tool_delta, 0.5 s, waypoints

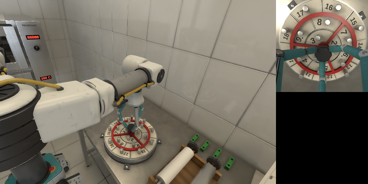R 3 456 445, 0 100 0, -32 0 95, 30, tips 0 -19 199, 20 12 199, -19 12 199. Base. Camera 543, 4 51 86, 100 -7 0

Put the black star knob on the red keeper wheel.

R501500501500500575486t500516495i473488491m525487491 B500501500
